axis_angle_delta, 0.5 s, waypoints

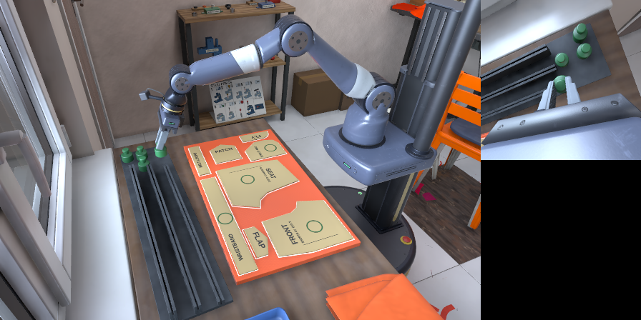R 766 -110 843, 40 -4 -91, -9 -100 0, 21. Base. Camera 846 807 1450, -29 -74 -61, -93 36 0

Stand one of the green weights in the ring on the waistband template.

position: -6.4 17.2 0.9; rotation: 0.03 0.00 1.00 12.9; gripper: 0.0
base: 0.0 0.0 0.0
